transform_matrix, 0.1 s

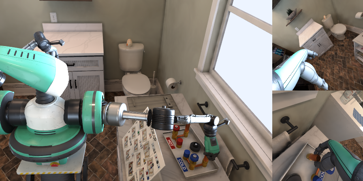R 38 -811 921, 28 6 -96, -93 -22 -29, 18, tips 8 29 124, 25 61 125, 7 64 125, -10 43 56, -22 42 51. L 490 83 1237, 0 0 -100, -100 0 0, 96, tips 15 12 123, 21 -106 124, 4 -106 125, -13 -107 122, -28 -104 102. Base. Camera -760 -317 1884, 83 -7 -56, -6 -100 4
right matrix: 0.232 -0.930 0.285 0.038 -0.973 -0.224 0.061 -0.811 0.007 -0.291 -0.957 0.921; gripper: 0.018; thumb: 0.008 0.029 0.124; index: 0.025 0.061 0.125; middle: 0.007 0.064 0.125; ring: -0.010 0.043 0.056; little: -0.022 0.042 0.051
left matrix: 0.001 -1.000 -0.002 0.490 -1.000 -0.001 -0.002 0.083 0.002 0.002 -1.000 1.237; gripper: 0.096; thumb: 0.015 0.012 0.123; index: 0.021 -0.106 0.124; middle: 0.004 -0.106 0.125; ring: -0.013 -0.107 0.122; little: -0.028 -0.104 0.102
base: 0.000 0.000 0.000

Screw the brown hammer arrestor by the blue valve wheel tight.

right matrix: -0.010 -0.954 0.299 0.037 -1.000 0.008 -0.009 -0.810 0.006 -0.299 -0.954 0.920; gripper: 0.001; thumb: 0.023 0.064 0.110; index: 0.021 0.047 0.119; middle: 0.005 0.047 0.117; ring: -0.011 0.042 0.056
